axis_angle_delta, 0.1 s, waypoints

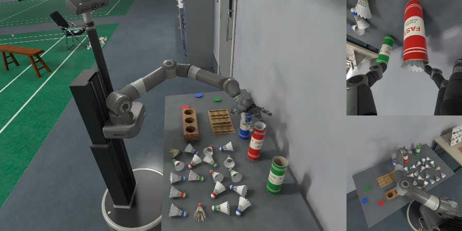R 847 10 255, 53 -54 -66, 62 77 -13, 97, tips 0 -58 176, 30 124 157, 0 63 178, -30 124 157. Base. Camera 580 -1069 1133, -16 79 -59, 99 12 -9

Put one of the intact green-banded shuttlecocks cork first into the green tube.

position: 1.0 -0.8 1.6; rotation: -0.45 -0.88 0.13 1.4; gripper: 9.4; thumb: 0.0 0.0 0.0; index: 0.0 0.0 0.0; middle: 0.0 -0.4 0.1; ring: 0.0 0.0 0.0
base: -0.1 0.0 0.0
